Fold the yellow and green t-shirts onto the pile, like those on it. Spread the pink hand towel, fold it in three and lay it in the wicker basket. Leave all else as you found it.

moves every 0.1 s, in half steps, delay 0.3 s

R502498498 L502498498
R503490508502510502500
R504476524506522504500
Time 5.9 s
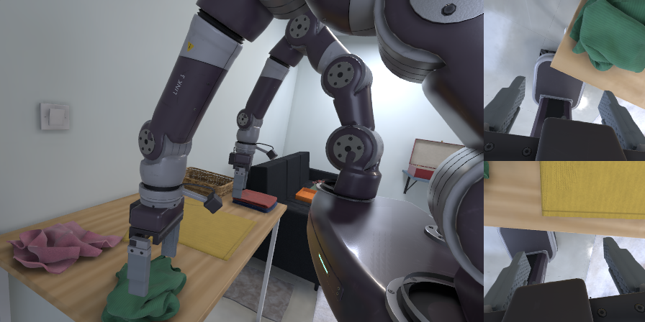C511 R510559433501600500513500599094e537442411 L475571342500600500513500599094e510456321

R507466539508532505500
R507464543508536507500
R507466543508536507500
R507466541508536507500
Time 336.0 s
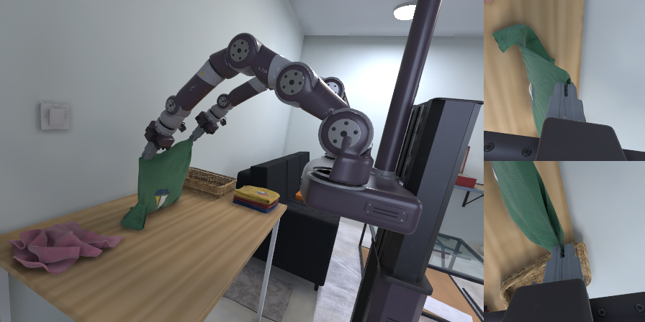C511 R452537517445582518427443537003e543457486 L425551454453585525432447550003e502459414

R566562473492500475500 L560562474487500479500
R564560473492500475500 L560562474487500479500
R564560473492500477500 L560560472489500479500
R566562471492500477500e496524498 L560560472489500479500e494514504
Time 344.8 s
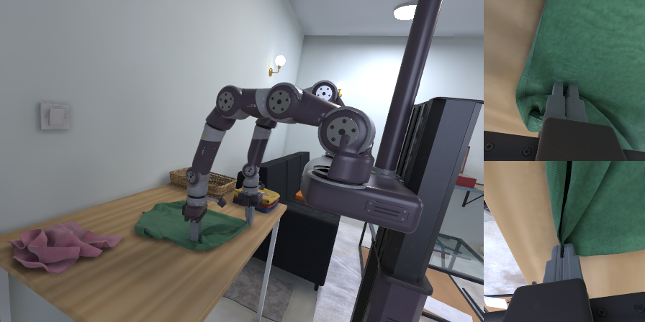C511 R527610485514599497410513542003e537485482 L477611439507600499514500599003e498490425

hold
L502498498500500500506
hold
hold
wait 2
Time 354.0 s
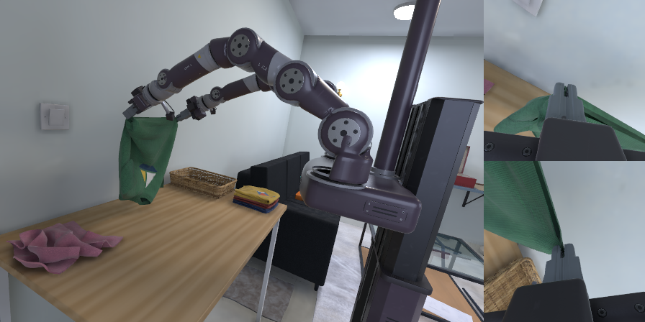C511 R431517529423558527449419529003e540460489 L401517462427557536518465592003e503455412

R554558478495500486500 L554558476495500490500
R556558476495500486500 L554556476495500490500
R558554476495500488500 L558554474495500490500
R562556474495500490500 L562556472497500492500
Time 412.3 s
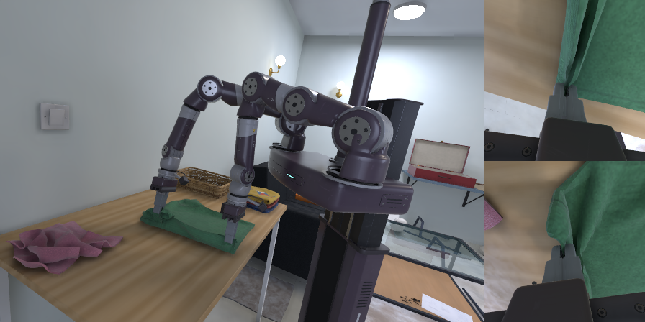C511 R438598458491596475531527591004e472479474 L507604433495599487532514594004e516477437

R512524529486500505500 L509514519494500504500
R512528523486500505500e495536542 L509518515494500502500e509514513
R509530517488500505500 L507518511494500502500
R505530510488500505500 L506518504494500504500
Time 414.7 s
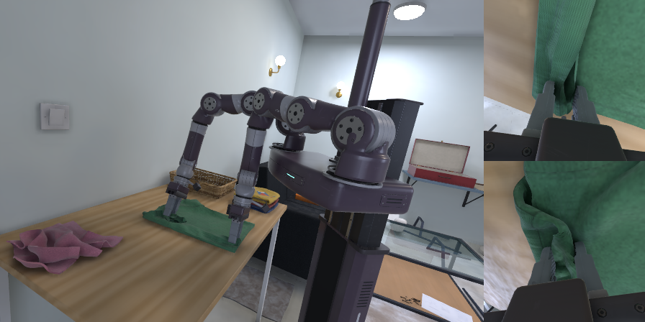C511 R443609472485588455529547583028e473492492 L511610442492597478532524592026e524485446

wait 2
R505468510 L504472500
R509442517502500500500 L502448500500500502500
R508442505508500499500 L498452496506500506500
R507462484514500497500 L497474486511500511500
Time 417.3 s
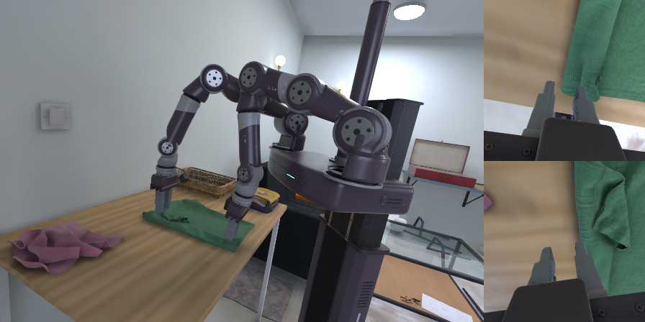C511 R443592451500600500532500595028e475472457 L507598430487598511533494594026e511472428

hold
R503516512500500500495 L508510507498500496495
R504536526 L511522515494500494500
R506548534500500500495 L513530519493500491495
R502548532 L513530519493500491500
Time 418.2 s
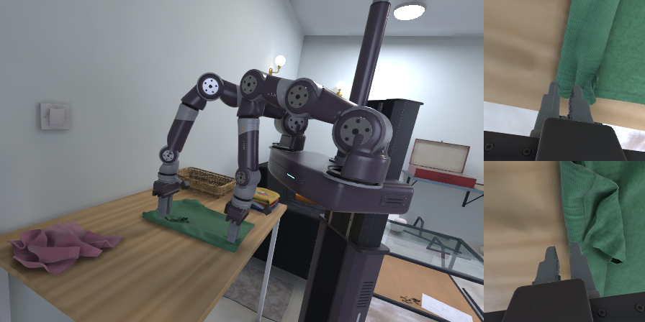C511 R444602457500600500532500595012e472482461 L510605434493600506532497595011e513479433

R524502560 L514502531496500496497
R525500566500500502497 L514500531
R523500568 L514500529498500498507
R521500570500500500505 L510498527498500498500
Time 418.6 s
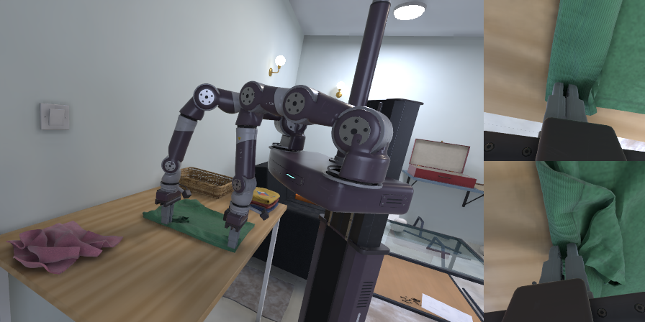C511 R446610465500600500532500595009e470487467 L511611438498600502532499595000e515484437

R519500570 L511498521498500498500
R519500568 L509496517
R519500566502500500500 L506486506
R518492559 L500472496
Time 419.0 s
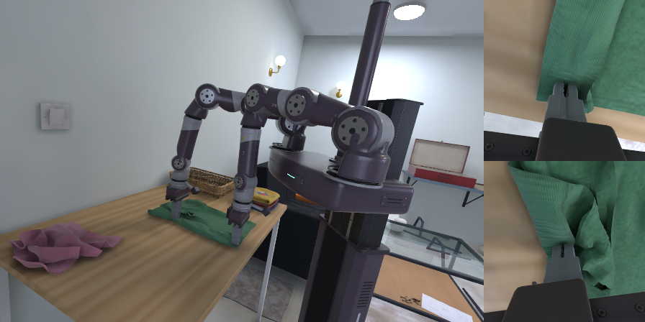C511 R451610479500600499532501595004e470486479 L513611444500600500532500595004e518484440

R515458545 L495452482
R512430531 L492442471
R509442515 L496458478
R506474504 L501482488
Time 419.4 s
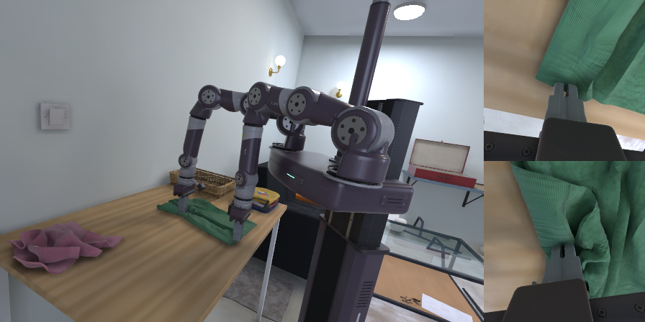C511 R454609492500600499532501595004e472483489 L514608445500600500532500595004e519479439

hold
hold
hold
hold
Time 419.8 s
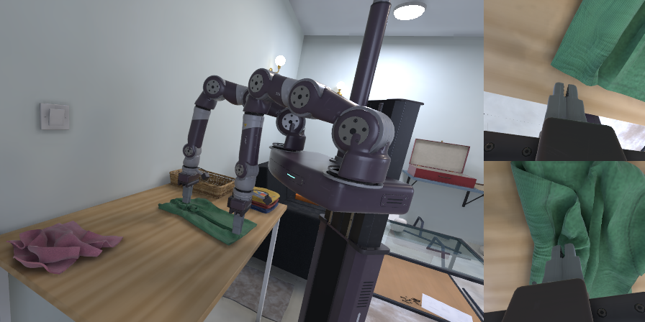C511 R455600495500600500532500595004e474476490 L513600442500600500532500595004e518473437

hold
R491502483 L487508511
R480508470 L470518526
R477512464 L462522531
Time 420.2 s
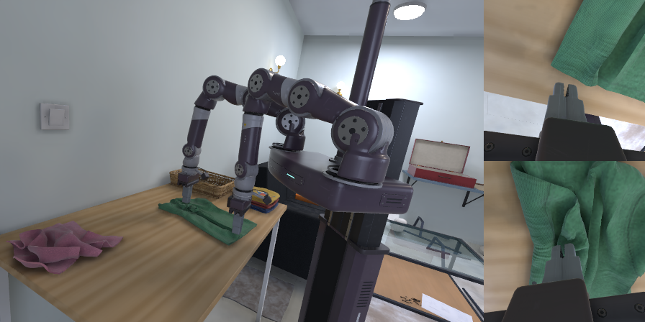C511 R455601496500600500532500595004e474476490 L512601442500600500532500595004e518473437

R478512468 L466524528
R487522479 L481526519
R497534492 L496528506
R502542498 L502530500
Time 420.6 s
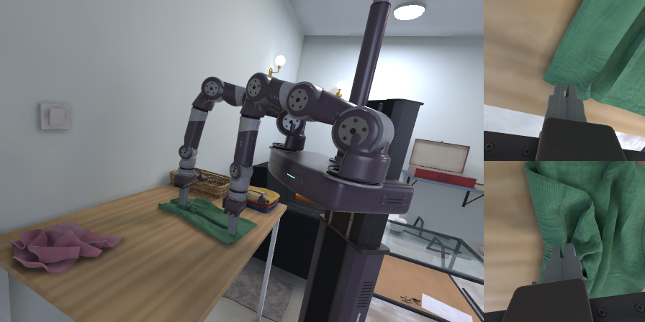C511 R451603490500600500532500595004e472479485 L506604447500600500532500595004e516479437

R502540498 L502528498
R502524498 L502518498
L502506498
hold
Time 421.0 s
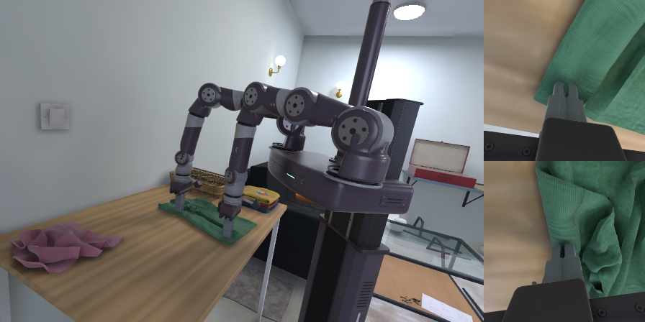C511 R450610489500600500532500595004e471487484 L505611448500600500532500595004e516485438

hold
hold
hold
R497504480 L501500492
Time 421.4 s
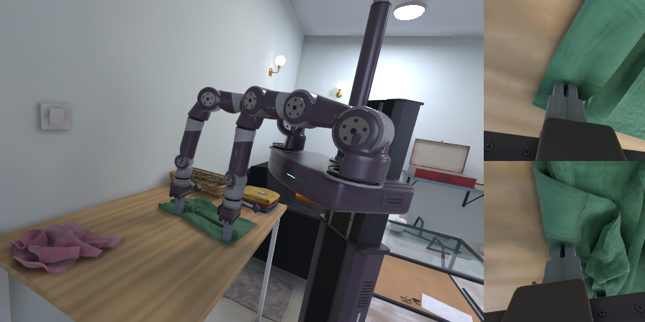C511 R450612489500600500532500595004e471488484 L505612448500600500532500595004e516486438

R491504461 L501500484
R488502449 L502500478
R486504447 L502500476502500502500
R486504449 L502500478
R486502449 L504500478
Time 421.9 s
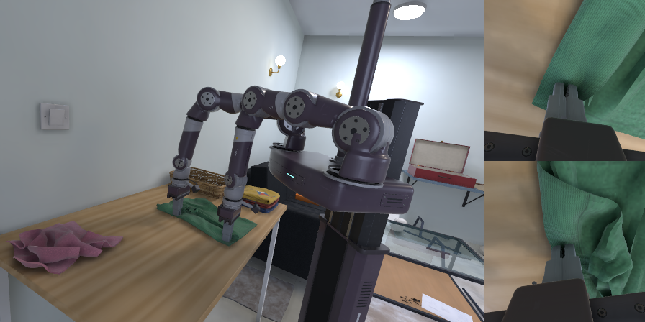C511 R448612483500600500532500595004e470488480 L505612446500600500532500595004e515486437

R486504449 L504500478
R486504449 L502500478
R488502449 L502500478502500502500
R486504449 L502500478
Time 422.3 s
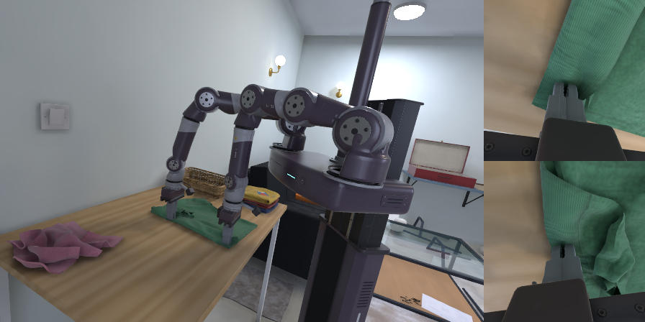C511 R444612473500600501532499595004e470489472 L505612442499600501532499595004e513485435

R486504449 L502500478
R487502451 L501500480
R492502467
L502500494500500502500
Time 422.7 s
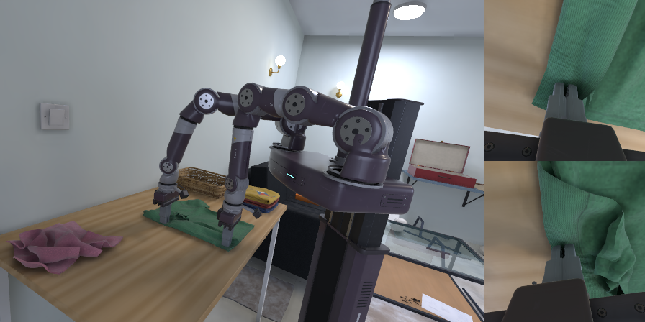C511 R441612463500600501532499595004e470491465 L505612438498600502532499595004e511485433

hold
hold
hold
hold
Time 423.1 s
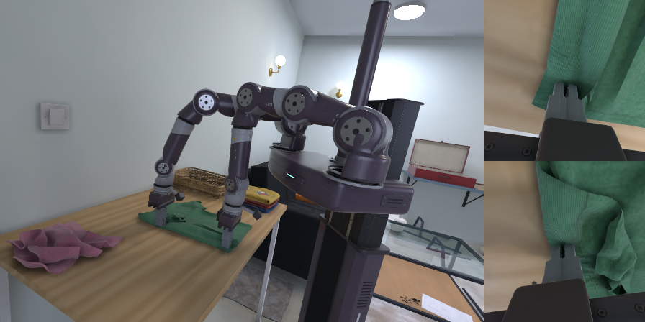C511 R440612459500600501532499595004e470492462 L505612437497600502532499595004e511485433

hold
R502480498500500500532 L502476496500500500540
R502458498 L502452496500500500540
R502444498 L502440498500500500530
R506444496500498500500 L500440496500498500500
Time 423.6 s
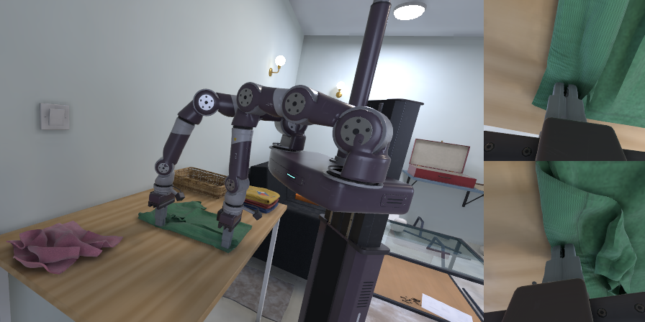C511 R440612459500600500532500595006e470490462 L505612437497600502532499595004e511483432

R525452490500490500500 L486452475500486498500
R545462481500482500500 L468464450500474498500
R558468476500476500500 L459472435500466498500
R562472472500472500500 L457472433500466498500
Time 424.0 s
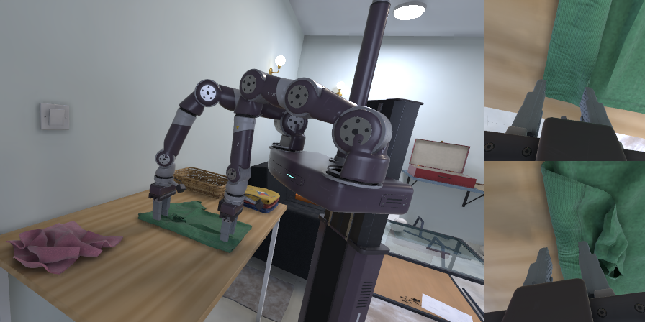C511 R440601459500600500531500595036e472480462 L504600436497600502531499595046e512472429

R566472473500470498500 L459472435498466498500
R568472473500470498500 L458470437500466498500
R566472473500472500500 L458472437500464498500
R566474471500472500500 L459472435500464498500
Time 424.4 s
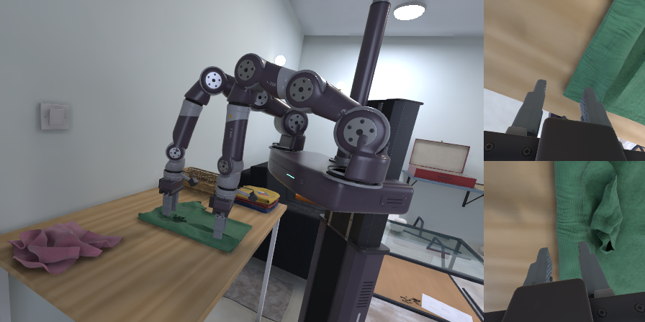C511 R452595454499600500513500599036e476470457 L496594423498600501508499600046e506467416

R563480464500472500500 L459472435498466498500
R561486456500470498500 L459474435498466500500
R558494446500470498500 L455482433498470500500
R557500438500470500500 L451490432498474500500
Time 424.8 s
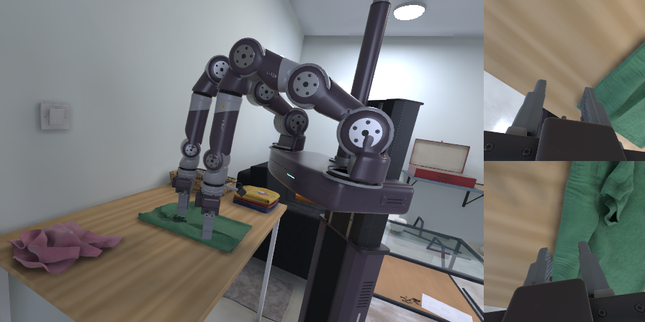C511 R465589448499600500493500600036e482463451 L487588410500600501483499598046e503462403

R555506434500470500500 L451494432500476500500
R553506434500470500500 L449494432500476500500
R555504434500470500500 L451494432498474502500
R555504434500470500500e550508445 L451496432498474502500e492508475
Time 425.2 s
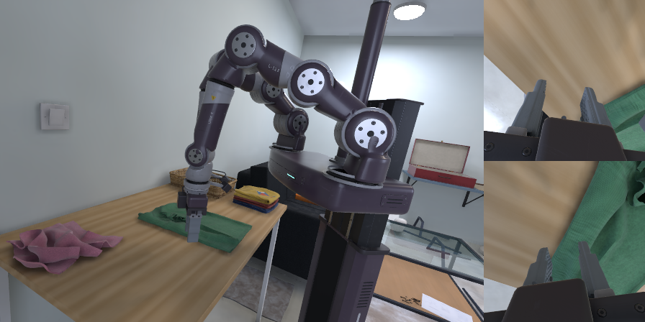C511 R476589438500600500474500597036e486462442 L479585398500600500464500593046e501461394

R555504434500470500500e552508448 L451496434498476502500e487518453
R555504434500470500500e550506447 L451496434500476500500
R553504434500470500500 L449494434500476500500
R555506434500470500500 L451496432500474500500
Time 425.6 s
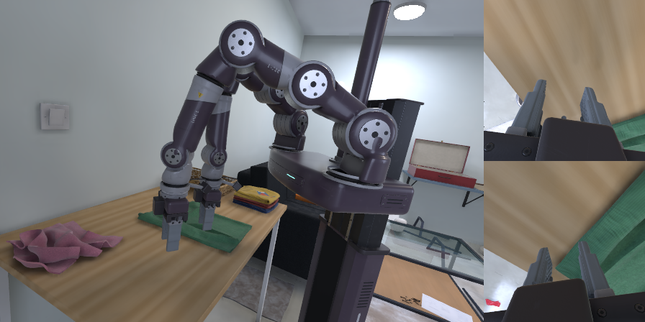C511 R488590423500600500451500587036e497463427 L467584382500600500446500584046e499465381

R553504434500470500500 L451494432498474502500
R551504437500472500500 L454494439498478502500
R533502460500482500500 L471494464500486502500
R513500485 L489498489
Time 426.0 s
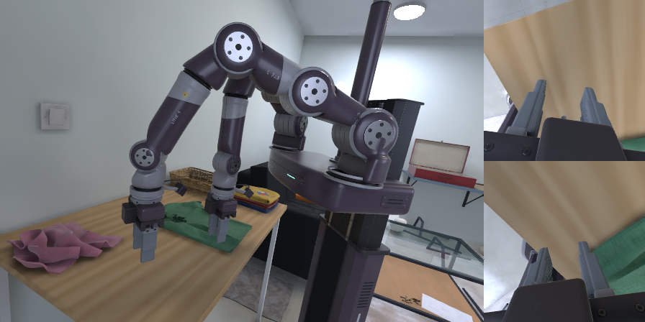C511 R499591410500600500434500575036e508465417 L456584367501600501432500573046e497470372

L500498502
L502498504498500500500
hold
hold
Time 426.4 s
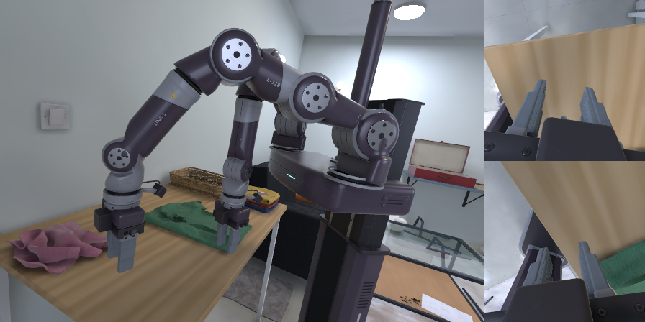C511 R505592403500600500426500567036e512466413 L451583360500600501426499567046e496473369

hold
hold
L502498504
R502500504 L502498506
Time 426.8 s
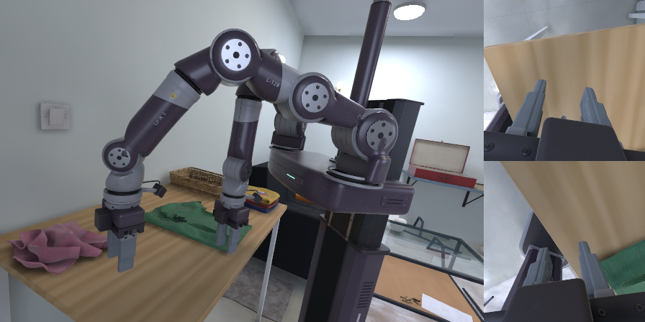C511 R505592403500600500426500567036e512466413 L451583360500600500426500567046e496473369

hold
hold
R500498502
hold
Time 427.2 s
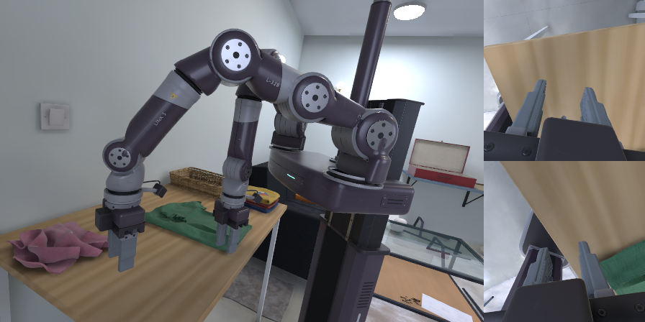C511 R505592403500600500426500567036e512466413 L451583361500600500426500567046e496473369

B500500498
B500500492
B500501484
B500501474
B500501465
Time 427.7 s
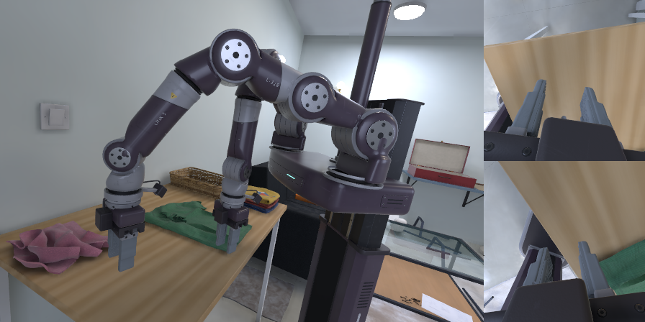C511 R504592404500600500427500568036e512466414 L451583362500600500426500567046e496473370

B500501457
B499501449
B499501442
B500502435
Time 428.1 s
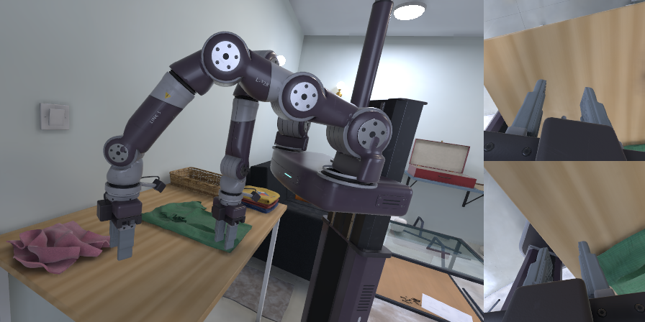C511 R502592410500600500433500575036e511466420 L445583373500600500433500574046e490473377

B500502430
B500502425
B499502420
B499503417
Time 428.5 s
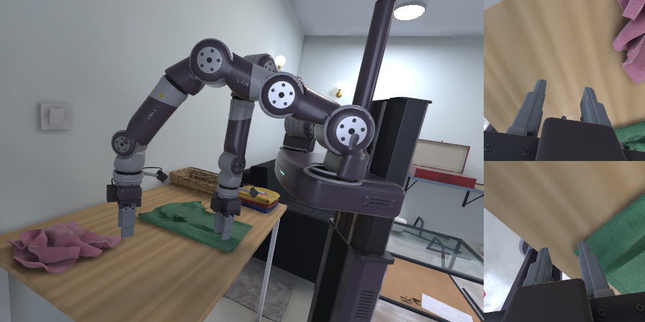C511 R500592423500600500448500585036e510466431 L437583397500600500447500585046e482473393

B500503415
B500502414
B500502414
B499502415
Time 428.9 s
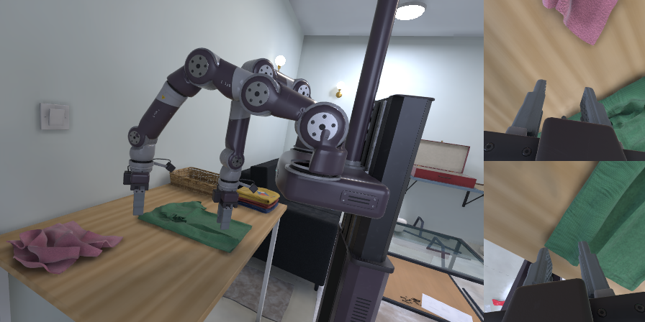C511 R500592438500600500467500594036e511466442 L433583426500600500466500594046e477473409

B500503417
B500502420
B500502424
B499502429
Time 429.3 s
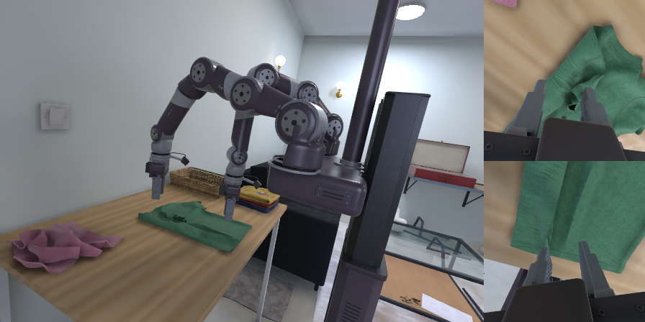C511 R504592455500600500491500600036e516466456 L436583460500600500490500600046e475473433

L502498500 B499502434
B499502440
B500501447
B500501455
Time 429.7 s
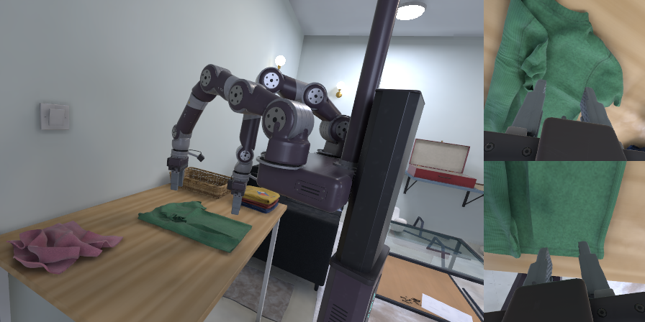C511 R512592471500600500515500599036e525466470 L447583491500600500514500599046e479473459

B500501463
B500501472
B500501481
B500500490
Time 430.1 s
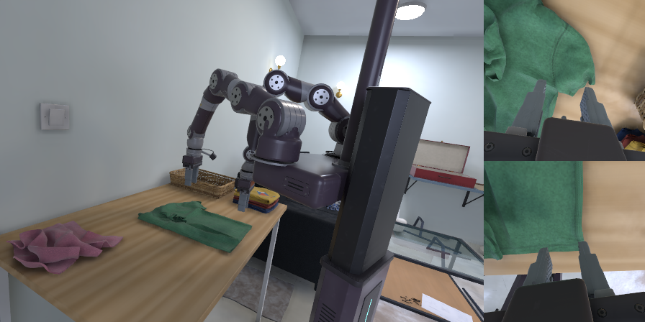C511 R518592478500600500528500596036e531466476 L457583508500600500528500596046e484473471

hold
hold
R504502500 L502502500500500500497
R508514499 L498524502
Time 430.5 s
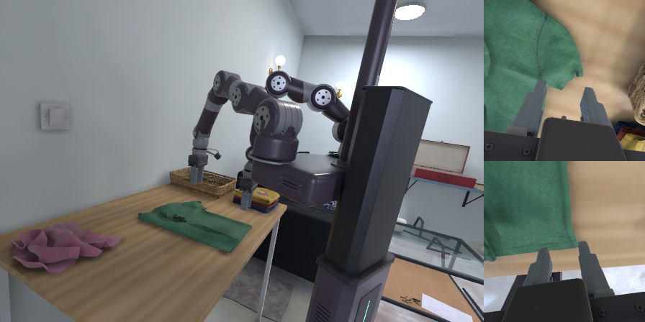C511 R520592480500600500532500595036e532466478 L460583512500600500531500595046e486473474

R512528499 L494548504
R514538499 L490560505
R516540499 L489562507
R516538499 L489560507
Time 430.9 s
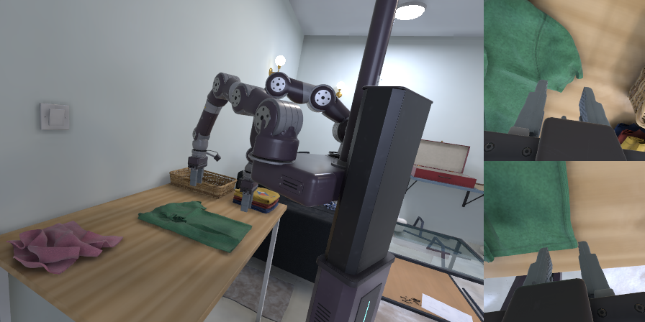C511 R521594480500600500532500595036e532467478 L459587512500600500531500595043e485475475

R516536499 L492560505502502502500
R514540499 L496554502
R506540498 L500548500
R502542498 L502544500500500500500
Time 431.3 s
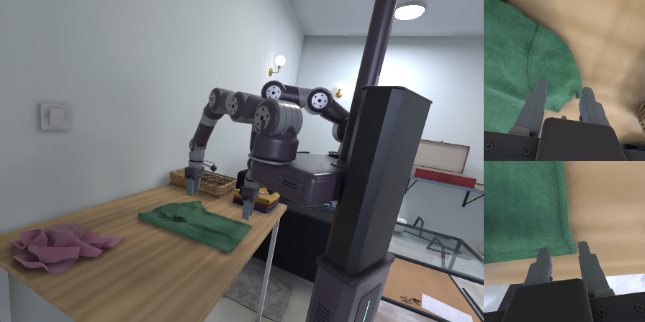C511 R524603480500600500532500595036e529476478 L456601514500600500531500595043e483491477

R500538500 L502542500
R502524500e488526503 L502526500e500528496
L502508500
hold
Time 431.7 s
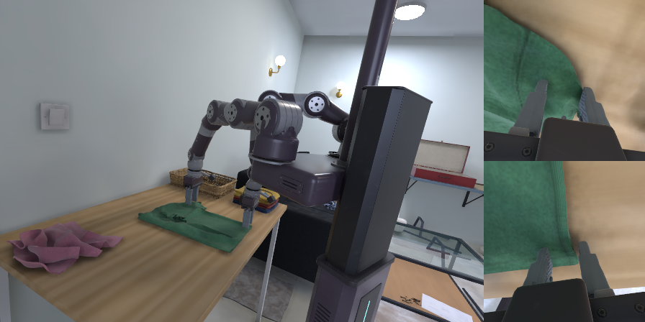C511 R524612480500600500532500595036e527485479 L456612514500600499532500595043e483501477

L502498500500500500497
L502500500500500500509
hold
hold
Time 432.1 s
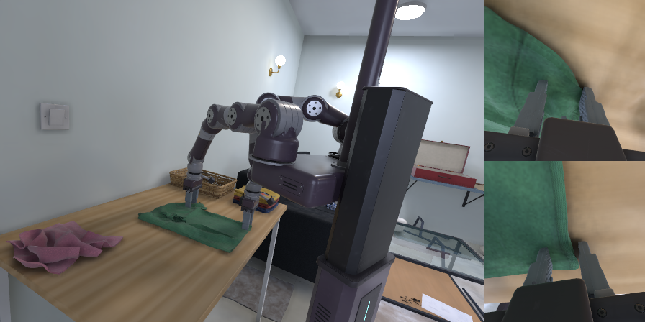C511 R524613480500600499532501595036e526485479 L456613514500600500532500595040e483503477

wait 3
R502506500502500500495 L502498498500500500495
hold
R504506500502500500495 L500500500
hold
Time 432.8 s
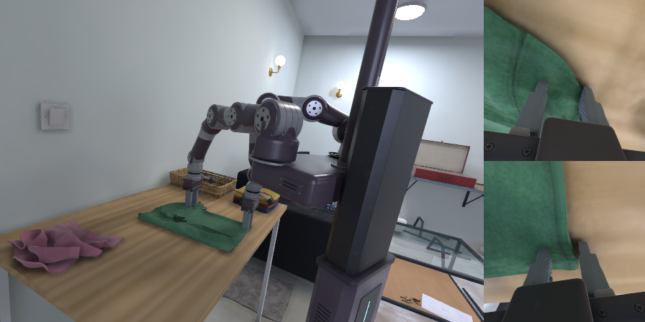C511 R524613480500600499532501595035e526485479 L456613514500600500532500595042e483503477

R504506500500500500495 L502498500502500500495
hold
R504506500502502500495 L502500500500500500495
hold
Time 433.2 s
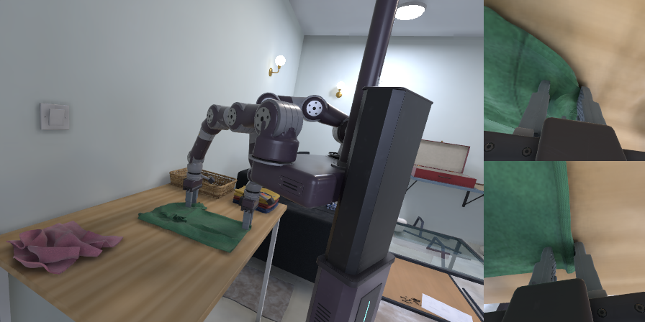C511 R524613480500600500532501595021e526485479 L456613514500600500532500595032e483503477

R504506500502500498495 L502500500500500502495
hold
R504506500500500500497 L502498500500500500495
hold
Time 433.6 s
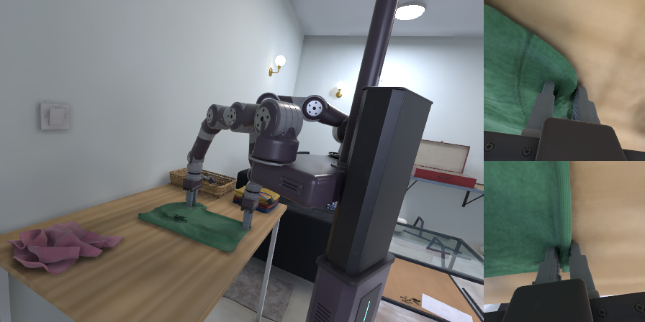C511 R524613480499600500532501595012e526485479 L456613514500600500532500595022e483503477

R504506500502500500497 L502500500500500500495
hold
R504506500500500500497 L502500500500500500497
hold
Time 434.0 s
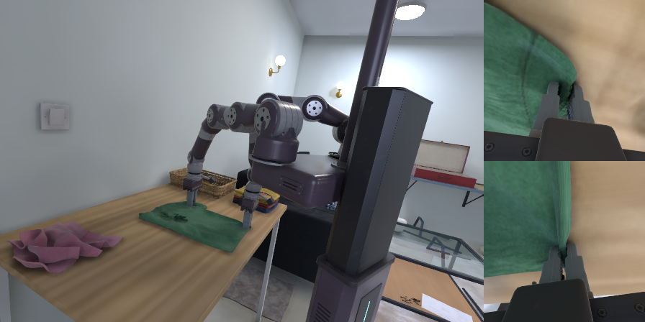C511 R524613480500600499532501595004e526485479 L456613514500600500532500595012e483503477

L502500500500500500497
R504506500502500500505
hold
hold
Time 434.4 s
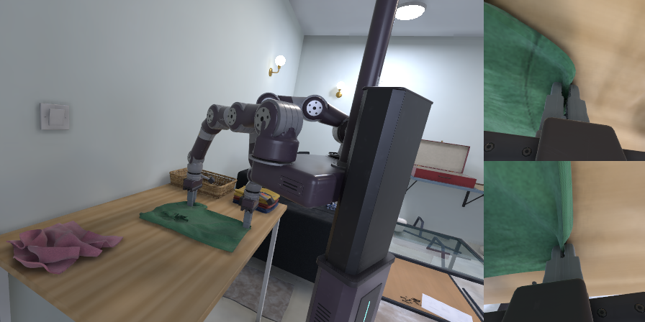C511 R524613480500600499532501595003e526485479 L456613514500600500532500595004e483503477

L502500500500500500497
hold
hold
L502500500502500500505
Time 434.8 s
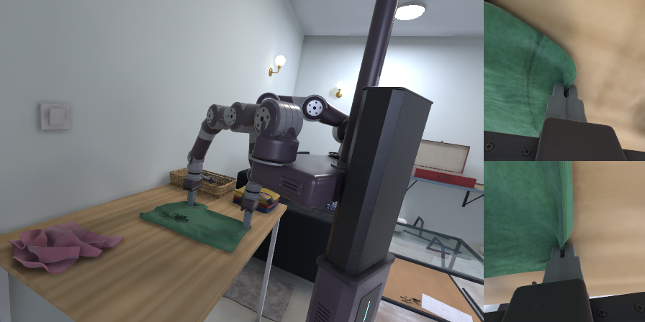C511 R524613480500600500532500595003e526485479 L456613514500600500532500595004e483503477

hold
hold
R502490498502500498500 L500478496506500498500
R498474496504500498500 L499458492512500497500
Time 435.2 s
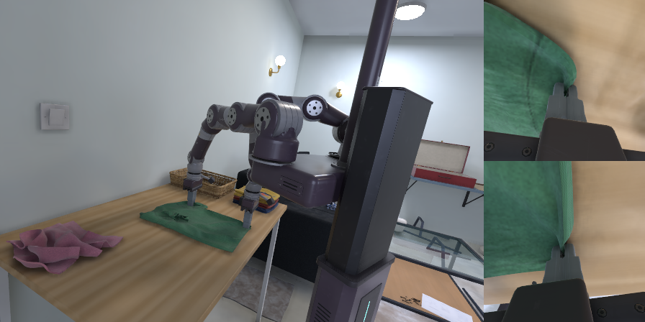C511 R524613480500600500532500595003e526485479 L456613514500600500532500595004e483502477

R495466490506500498500 L495450484514500495500
R495466484506500496500 L494454475515500493500
R496472478506500496500 L492458469515500493500
R496476474506500498500 L489464463514500495500
